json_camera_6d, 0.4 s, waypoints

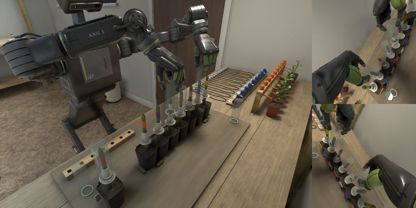R 51 -56 575, 3 86 51, 97 8 -21, 19, tips 15 23 124, 15 70 126, 7 43 67, -10 41 59, -21 41 54. L 183 -135 698, 4 86 51, -30 -48 83, 19, tips 15 -22 125, 15 -70 126, 6 -44 66, -10 -42 59, -21 -40 54. Base. Camera 520, -3 -86 -51
{"right": {"position": [0.051, -0.056, 0.575], "rotation": [0.220, -0.506, 0.834, 0.975, 0.084, -0.206], "gripper": 0.019, "thumb": [0.015, 0.023, 0.124], "index": [0.015, 0.070, 0.126], "middle": [0.007, 0.043, 0.067], "ring": [-0.010, 0.041, 0.059], "little": [-0.021, 0.041, 0.054]}, "left": {"position": [0.183, -0.135, 0.698], "rotation": [-0.955, 0.181, -0.236, -0.295, -0.482, 0.825], "gripper": 0.019, "thumb": [0.015, -0.022, 0.125], "index": [0.015, -0.070, 0.126], "middle": [0.006, -0.044, 0.066], "ring": [-0.010, -0.042, 0.059], "little": [-0.021, -0.040, 0.054]}, "base": [0.000, 0.000, 0.000]}

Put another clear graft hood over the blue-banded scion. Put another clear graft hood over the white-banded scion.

{"right": {"position": [0.051, -0.027, 0.594], "rotation": [0.219, -0.506, 0.834, 0.975, 0.083, -0.205], "gripper": 0.004, "thumb": [0.015, 0.028, 0.124], "index": [0.015, 0.065, 0.125], "middle": [0.006, 0.043, 0.067], "ring": [-0.010, 0.042, 0.059], "little": [-0.021, 0.041, 0.054]}, "left": {"position": [0.184, -0.107, 0.715], "rotation": [-0.953, 0.183, -0.241, -0.301, -0.480, 0.824], "gripper": 0.005, "thumb": [0.015, -0.030, 0.123], "index": [0.016, -0.062, 0.124], "middle": [0.006, -0.044, 0.066], "ring": [-0.010, -0.042, 0.058], "little": [-0.021, -0.040, 0.054]}, "base": [0.000, 0.000, 0.000]}
